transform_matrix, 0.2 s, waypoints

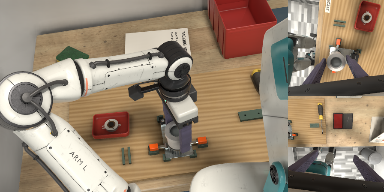R 326 -181 263, 0 0 -100, 0 -100 0, 128. L 343 191 74, 0 0 -100, 90 43 0, 73. Camera -187 160 871, 63 12 -77, 5 -99 -11
right matrix: 1.000 -0.001 0.000 0.326 -0.001 -1.000 0.001 -0.181 0.000 -0.001 -1.000 0.263; gripper: 0.128
left matrix: -0.430 0.903 -0.003 0.343 0.903 0.430 0.004 0.191 0.005 0.000 -1.000 0.074; gripper: 0.073

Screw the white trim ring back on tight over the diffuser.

right matrix: 1.000 -0.003 0.001 0.326 -0.003 -1.000 0.001 -0.180 0.001 -0.001 -1.000 0.263
left matrix: -0.525 0.851 -0.004 0.343 0.851 0.525 0.003 0.192 0.005 -0.002 -1.000 0.074
